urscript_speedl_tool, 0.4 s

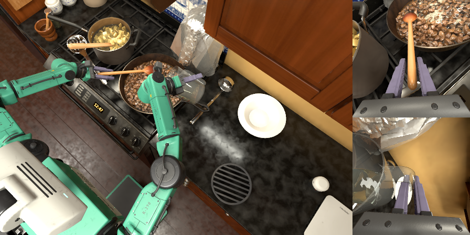R 84 810 494, 77 40 49, 53 -84 -15, 10. L -317 990 616, 68 67 29, 23 17 -96, 26. Camera 1097, 0 93 37, 100 0 0

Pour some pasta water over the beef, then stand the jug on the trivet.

speedl(in_tool([0.001, 0.000, 0.000, 0.00, 0.00, 0.00]), a=5) # right
rq_move(255) # right
speedl(in_tool([-0.001, -0.001, 0.000, 0.00, 0.00, 0.00]), a=5) # left
rq_move(172) # left
